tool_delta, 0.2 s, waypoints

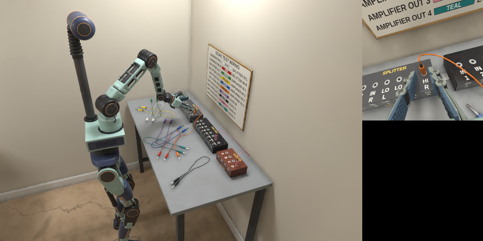R 70 988 1718, 76 58 28, 35 -1 -94, 30. Base. Camera 1098, 0 54 84, 100 0 0

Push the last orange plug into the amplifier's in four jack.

R502506463491497487503 B500500500
